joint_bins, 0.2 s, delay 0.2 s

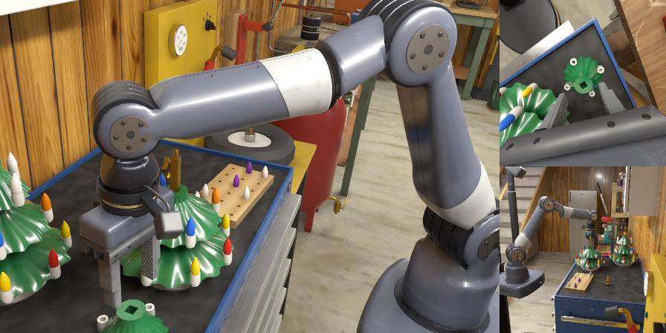R joints -48 40 60 0 80 51, 419 403 103, 0 0 -100, 4 100 0, 55. Torso joints 524. Base. Camera 89 762 529, 40 -79 -46, -87 -49 9

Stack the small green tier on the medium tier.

128 129 129 128 126 128 128 128 128 128 128
